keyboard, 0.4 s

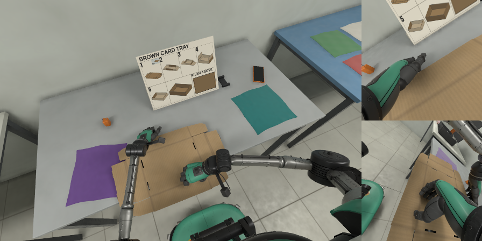R 30 788 154, 1 100 0, -98 1 -17, 47, tips 15 16 124, 21 78 125, 4 78 125, -12 78 122, -28 80 109. L -161 797 351, 23 97 5, 23 0 -97, 0, tips 64 -96 80, 23 -80 105, 5 -84 111, -13 -78 106, -31 -68 91. Base. Camera 1601, -3 86 51, 100 4 0

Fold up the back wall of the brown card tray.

L> d2 s3
